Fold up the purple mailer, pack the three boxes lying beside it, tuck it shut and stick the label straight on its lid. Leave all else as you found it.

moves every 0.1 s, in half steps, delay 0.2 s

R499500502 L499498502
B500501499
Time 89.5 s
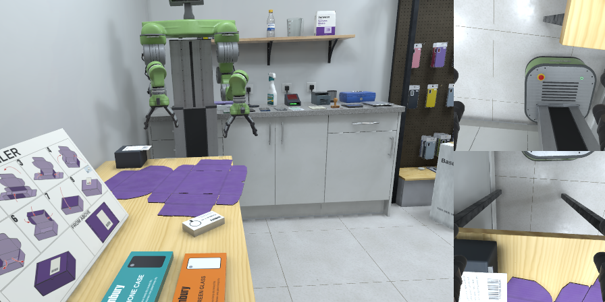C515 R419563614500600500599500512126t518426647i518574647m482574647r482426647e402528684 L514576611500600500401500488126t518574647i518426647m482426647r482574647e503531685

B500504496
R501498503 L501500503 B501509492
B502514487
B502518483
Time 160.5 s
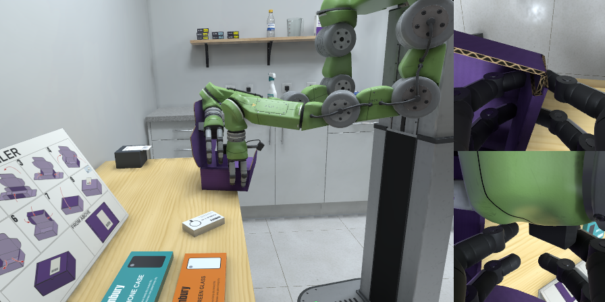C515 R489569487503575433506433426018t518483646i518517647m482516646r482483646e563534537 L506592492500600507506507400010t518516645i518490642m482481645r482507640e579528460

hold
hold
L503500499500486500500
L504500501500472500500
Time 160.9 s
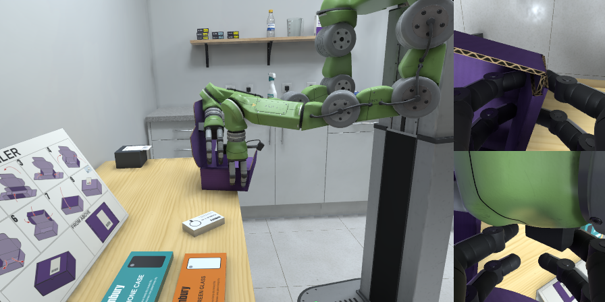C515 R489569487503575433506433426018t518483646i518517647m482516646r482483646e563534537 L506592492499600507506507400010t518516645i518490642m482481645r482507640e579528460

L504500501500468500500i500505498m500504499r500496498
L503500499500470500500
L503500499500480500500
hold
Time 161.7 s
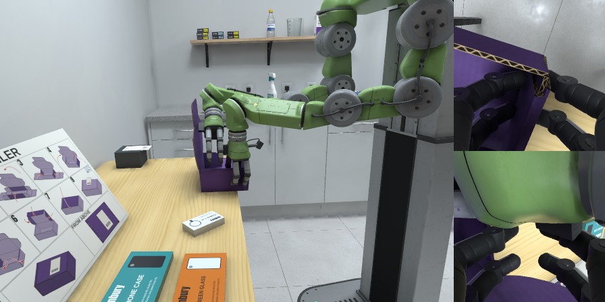C515 R488571488502575433504433425018t518483646i518517647m482516646r482483646e564535537 L507592492498600507530507405010t518517645i518491641m482480645r482506640e580528460

R503526509499504502500
R505524503
R508526503t500496502r500498501
R509528501t500492503r500495502
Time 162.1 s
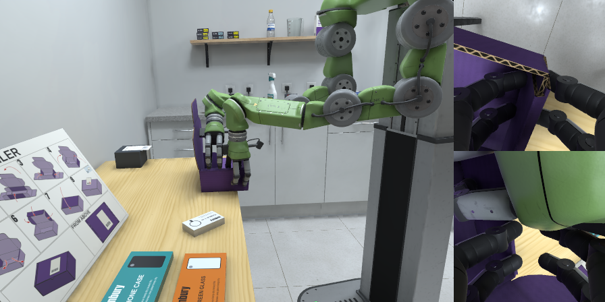C515 R488576491498574433501433426012t519489644i518517647m482516646r482487645e566537538 L507592492498600506530507405010t518517645i518491641m482480645r482506640e580528460

R510530499t500489505r500492504
R510528499t500485506r500489505
Rt500481508r500485506 Lt500493499i500508498m500508498r500492497
Rt500478508r500482506 L501500498
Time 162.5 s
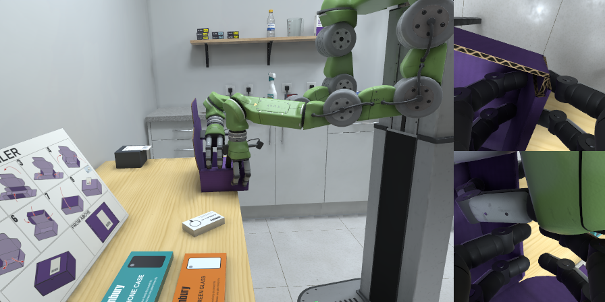C515 R488577492497574432502432426006t518495641i518517647m482516646r482493643e566538538 L507592492498600507530507405010t518517645i518491641m482481645r482506640e580528460

Rt500475509r500480507
Rt500473509r500479507
Rt500471509r500477507
Rt500469508r500476506
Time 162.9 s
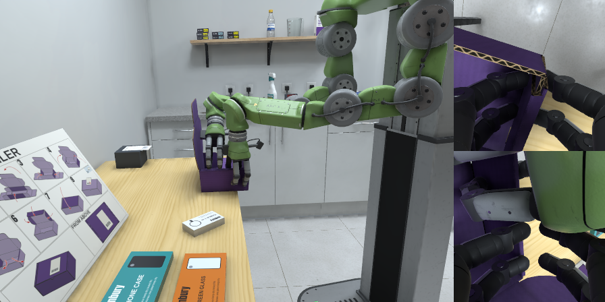C515 R488577492497574432502432426008t518494642i518517647m482516646r482492643e566538538 L507592492498600506530507405006t518515645i518493642m482482645r482504640e580528460

R511534498t500468508r500475506 Li499507497
R513540499t500467507r500474506
Rt500465507r500473506e506528499
Rt500464508r500472507
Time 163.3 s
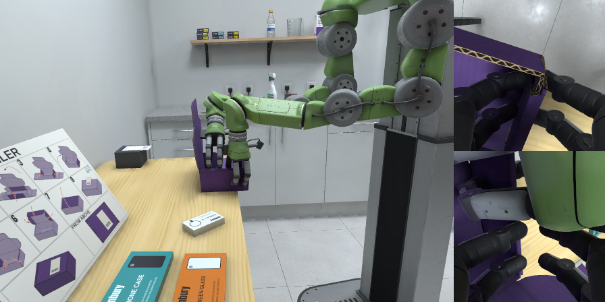C515 R488576492497573432502432427010t518491643i518517647m482516646r482490644e566538538 L507592492498600506530507405006t518515645i518492642m482482646r482504640e580528460

Rt500463508r500470507
Rt500462507r500469506
Rt500461507r500468506
Rt500461507r500467506
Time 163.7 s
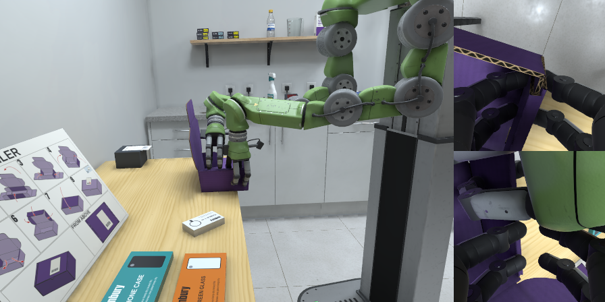C515 R488576492497573432502432427011t518490643i518517647m482516646r482488645e566539538 L507592492498600506530507405006t518514645i518492642m482482646r482504640e580528460

R512542501t500461507r500467506 Li499508496m499507498r499495498
Rt500461507r500467506
R512544501t500460507r500466506
R512548503r500465505
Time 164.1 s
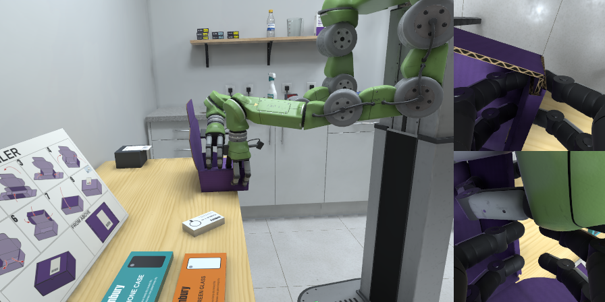C515 R488576491496573432502432427013t518489644i518517647m482516646r482487645e566539538 L507592492498600507530507405006t518514645i518492643m482482646r482504640e580528460

R512552503t500460506r500465505
Rt500459506r500464505
Rr500463505 Li499509496m499508498r499495498
Rr500462505 Li499509496m499508498r499495498
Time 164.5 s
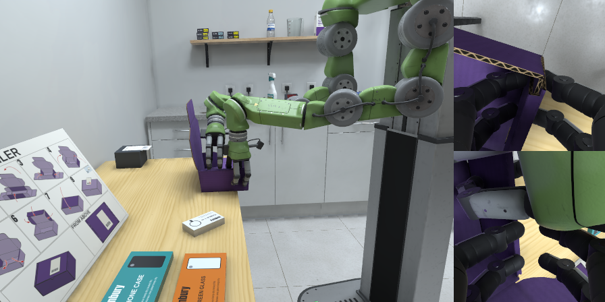C515 R488576492496573432502432427013t518489644i518517647m482516646r482487645e566539539 L507592492498600507530507405006t518514645i518492643m482482646r482504640e580528460

Rt500458506r500461505 Li499509496m499508498r499495498
Li499509495m499508497r499495497
Rr500460505 Li499509495m499508497r499495497
Li499509495m499508497r499495497
Li499509495m499507497r499495497
R512552503r500459504 Li499509495m499507497r499495497
R512554503 L499504502i499509495m499507497r499495497
R512556503r500458504 L499508502i499509495m499508497r499495498
R512558503 L499512502i499509495m499507497r499495498
R512560503r500457504 L499514502i499509496m499507498r499495499
Lt501496499i499508496m499507498r499495498
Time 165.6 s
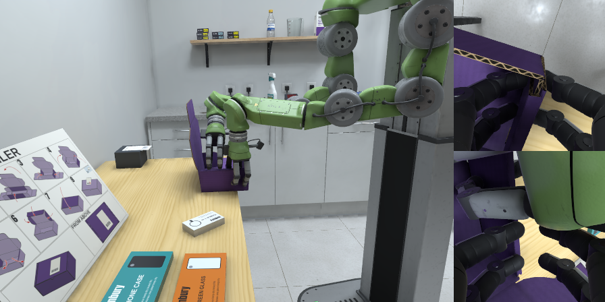C515 R488576492496573432502432427013t518489643i518517647m482516646r482487645e566539539 L507592492497600507530507405006t518514645i518492642m482482646r482504640e579528460

Rt500458507 Li499508496m499507498r499495498
Rr500456504 Li499508496m499507498r499495498
Rr500455504 Li499508496m499507498r499496499
Li499508496m499507498r499496499
Rr500455504 Li499508496m499507498r499496499
Li499508496m499507498r499496498
Rr500454504 Li499508496m499507498r499496498
Li499508496m499507498r499496498
Li499508497m499507498r499496499
L502510501499502497500t500497499i499506497m499505498r499497499
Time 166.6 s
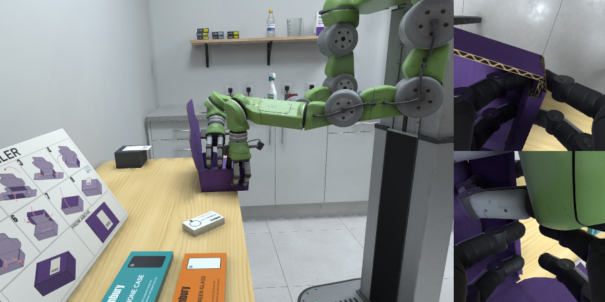C515 R488576492496573432502432427012t518489643i518517647m482516646r482487644e566539539 L507593492497600507530507405006t519514645i518492642m482482646r482504640e579528460

L502500501495508497500t500499500i500502499m500502500r500499500
L504488501491512496500t500501500i500499500m500499500r500501500
L502488501493510496500m500499500
L499492502498502499500i500502499m500500499r500499499
L503494499503490499500t500501500i500501499m500499500r500499499
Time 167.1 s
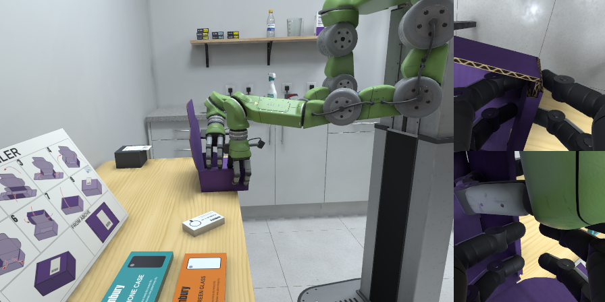C515 R488576492496573432502432427012t518489643i518517647m482516646r482487644e566539539 L508591492499600503525503403009t519515645i518490643m482481646r482506641e579527460

L508492498504480501500t500503500i500499499m500498500r500501499
Re510512499 L511492498504476501500t500506500i500492501m500494500r500510502e521508490
L512492501504474501500t500504501i500491503m500496501r500510504
Rr500454504 L509494504504470501500t500506501i500489503m500494500r500513505
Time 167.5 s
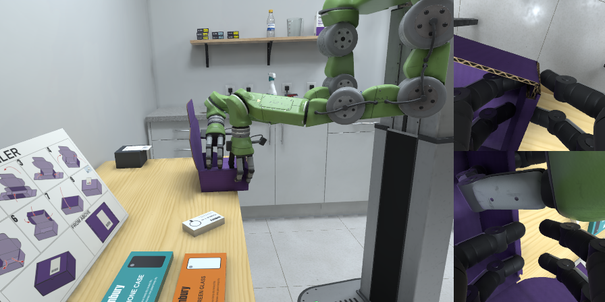C515 R488576492496573432502432427012t519489643i518517647m482516646r482486644e566539539 L511588492498600505535505407014t519518645i518488642m482477646r482508640e582527459

L507496504504468501500i500491503r500510504
L506498506503466502500t500504501i500492502m500499500r500509503
L502500508503466502500t500501500i500496501m500503500r500505501
L498500511502466501500i500499500r500502501
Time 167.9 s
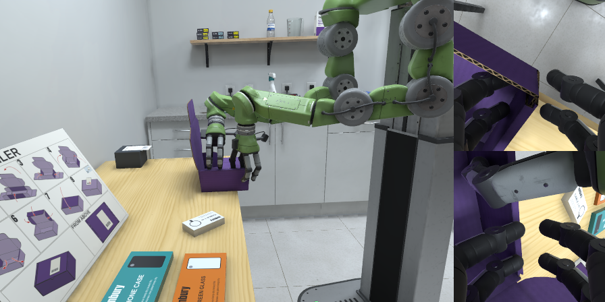C515 R488576492496573432502432427012t519489643i518517647m482516646r482486645e566539539 L513587493495600507556509418032t519524646i518476646m482472646r482521646e587528458

L495500511502468501500t500498500i500503500m500502500r500499501
L493502507502476501500t500497499i500504499m500503499r500497499
Rt499458507 L489504505503488499500t500489497i500515496m500515496r500485496
L486502503502500501500t500479492i500529488m500530488r500470487
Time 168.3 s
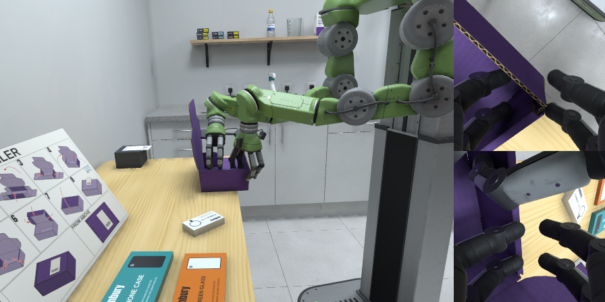C515 R488576492496573432502432427012t519489643i518517647m482516646r482486645e566539539 L514586495492599507572511432031t519523646i518476646m482475646r482523647e588527458

L486502500502508501500t500477490i500532484m500534484r500468484
L485502497503514502500t500476487i500531480m500539475r500466478
L481502497505518503500t500478487i500529481m500540473r500464475
L478500497506520506500t499478487i500530480r500462474
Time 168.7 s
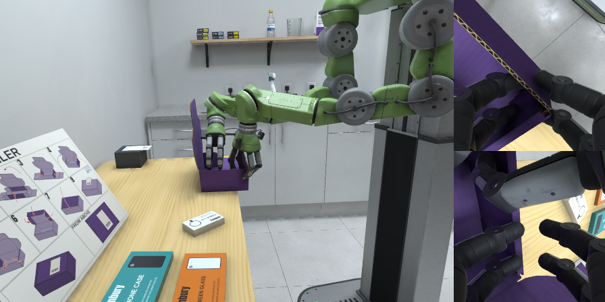C515 R488576492496573432502432427013t518488644i518517647m482516646r482485645e566539539 L512587495491599509570513430003t519511643i518492641m482485644r482512643e587527458

L478500497506520506500i500531479m500537475r500462473
Rt500459506r500459503 L479500496504514505500m500535476r500460472
Rr500460503 Li500532478m500533477
Lt498478486m500534475r500461474
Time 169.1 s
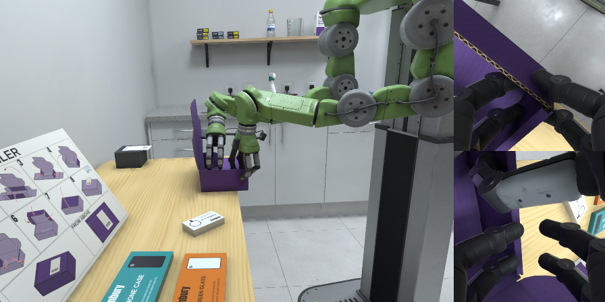C515 R488576492495573432503432427013t518488644i518517647m482516646r482482645e566539539 L512587495491599513561516422003t520510642i518491642m482489644r482514644e587528458

Rr500461503
Rr500462504
Rt501459506
Rr500463504
hold
R512556501r500464504 L482500498t499483491i500525485m500527483r500469483
R510548499 L491500499t499494497i500509496m500510495r500488495
R507538500r500465504 L501500498t500501500i500500501m500499500r500500501
R506530502r500466505 L501500498i500499500m500499500r500501500
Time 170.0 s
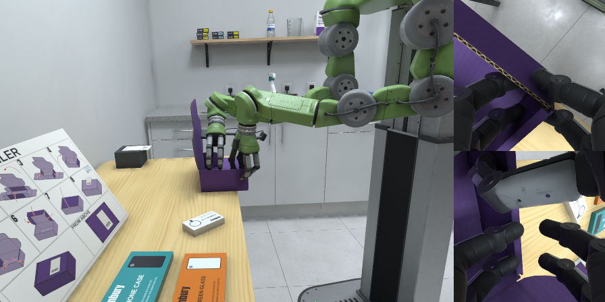C515 R488576492495573432502432427014t518488644i518517647m482516646r482482645e566539539 L512587495490599513561516422003t521510642i518491642m482489644r482514644e587528458

R504526501r500468505 Lt500502500i500499500m500499499r500503500
R504522501r500517498 Lt499502500i500499499m500499499r500503500
R506522502r500530497 Lt499506501i500494501m500494500r500506501
Rt500462506r500528496 Lt499511503i500489503m500491502r500507502
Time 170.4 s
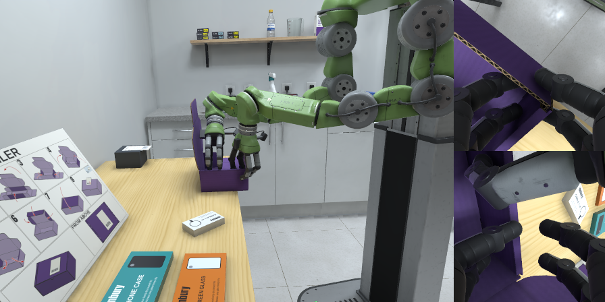C515 R488576492498574432501432426016t519486644i518517647m482516646r482454651e565538538 L512586495490599514560517422008t521512643i518489642m482485644r482516644e589529457

R506520502r500515497 L500498500t498513504i500486504m500490502r500506502
R506498502 L501484498t498508503i500491503m500494502r500504502
R507474504t500464505r500506498 L501466496t499503501r500503501
R504466512t499481503r500505499 L501446491
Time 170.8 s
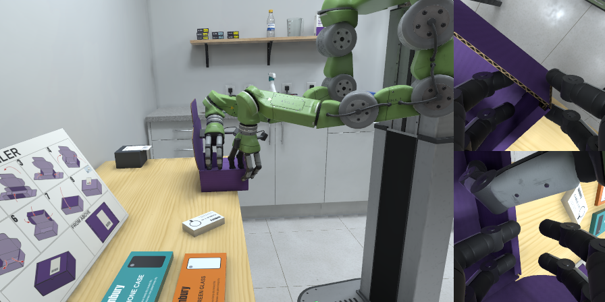C515 R488575492498574433501433426026t519476648i518517647m482516646r482479647e565538538 L512585495489598514560517422033t519525646i518476646m482476646r482523646e589528457

R498458528502498501500t499522498r500502500 L504434486500502500500t500502500i500497500m500497500r500504500
R501468556511496502500t500530497 L507438478498516499500t500508500i500492500m500492500r500509500
R504478573518492505500t500505497i500496499m500498500r500502500 L507452468496528499500t500507500r500508500
R535490531519486503500t500485497i500495500m500496500r500504500 L507474440496522499500
